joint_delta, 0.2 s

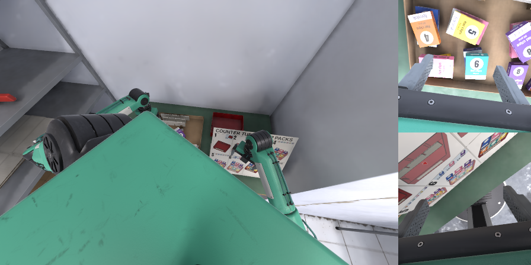R joints 24 5 -52 106 24 -115 60, 423 24 1011, 0 0 -100, 0 -100 0, 110. L joints -40 47 30 114 54 -87 31, 286 572 992, 1 0 -100, 53 -85 0, 90. Torso joints 882. Base. Camera 105 47 1658, 40 33 -85, 64 -77 0

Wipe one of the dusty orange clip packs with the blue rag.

R501500500499500501500500 L455425587488481491594500 B500500500
